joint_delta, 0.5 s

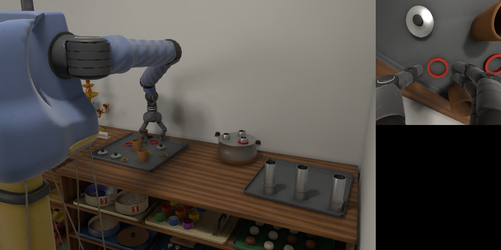R joints 87 1 -125 60 -58 14 31, 901 65 35, 1 1 -100, -54 84 0, 74, tips 0 -49 177, 15 47 178, -15 48 178. Torso joints 825. Base. Camera -838 -1066 823, 84 43 -32, 46 -89 -1

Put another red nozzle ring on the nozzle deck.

R488495497485505499494482t500509488i500490487m500490488 B500500500
